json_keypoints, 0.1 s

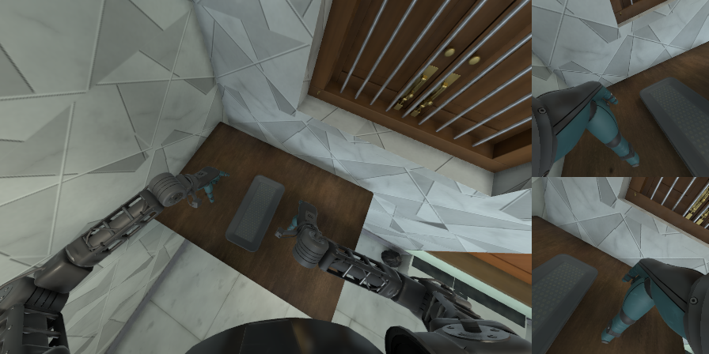R 317 -131 922, 10 16 -98, 85 -52 1, 70, tips 15 -12 123, 16 103 125, 7 43 74, -10 40 66. L 451 152 943, -11 -17 -98, -85 52 1, 72, tips 15 13 123, 15 -105 124, 7 -44 74, -10 -41 66. Base. Head -6 69. Camera 216 -6 1605, 36 -4 -93, -10 -99 0
{"right": {"points": [304.4, -149.5, 1039.9, 278.2, -107.3, 921.7, 355.2, -154.5, 922.2], "thumb": [15.1, -12.3, 123.0], "index": [15.5, 102.7, 124.7], "middle": [6.5, 43.3, 74.4], "ring": [-9.8, 40.1, 65.8]}, "left": {"points": [464.2, 171.9, 1060.2, 411.6, 175.4, 943.0, 490.5, 127.6, 942.4], "thumb": [14.9, 12.7, 122.8], "index": [15.0, -105.5, 123.7], "middle": [6.5, -43.6, 73.8], "ring": [-9.9, -40.5, 65.9]}, "base": [0.0, 0.0, 0.000], "head": [-0.101, 1.198]}

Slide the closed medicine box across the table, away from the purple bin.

{"done": true}
